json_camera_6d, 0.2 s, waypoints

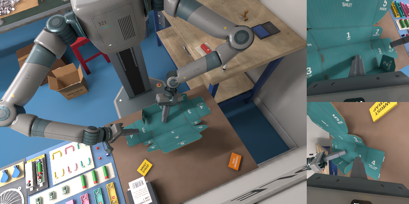R -91 159 1003, 72 3 69, -59 56 59, 0. L 60 102 1053, -14 82 55, -95 5 -32, 0. Base. Camera 999, -12 -46 -88
{"right": {"position": [-0.091, 0.159, 1.003], "rotation": [0.364, 0.831, -0.421, -0.588, 0.556, 0.587], "gripper": 0.000}, "left": {"position": [0.060, 0.102, 1.053], "rotation": [0.290, 0.564, -0.773, -0.946, 0.050, -0.319], "gripper": 0.000}, "base": [0.000, 0.000, 0.000]}

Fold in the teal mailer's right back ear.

{"right": {"position": [-0.089, 0.223, 0.976], "rotation": [0.376, 0.862, -0.340, -0.603, 0.506, 0.617], "gripper": 0.000}, "left": {"position": [0.061, 0.105, 1.061], "rotation": [0.291, 0.573, -0.766, -0.946, 0.055, -0.319], "gripper": 0.000}, "base": [0.000, 0.000, 0.000]}
